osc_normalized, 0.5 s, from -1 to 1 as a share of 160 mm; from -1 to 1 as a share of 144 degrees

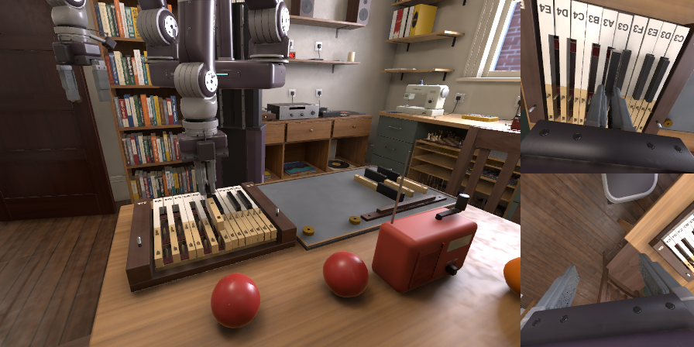R 347 -221 296, 0 0 -100, 0 100 0, 94. L 418 143 113, -1 1 -100, -62 78 2, 10. Base. Camera 861 391 341, -90 -25 -36, -27 96 1

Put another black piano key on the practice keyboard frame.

[0.000, 0.000, 0.000, 0.000, 0.000, 0.000, -1.00, 0.008, -0.008, -0.004, 0.000, -0.002, 0.000, 0.99, 0.000, 0.000, 0.000]
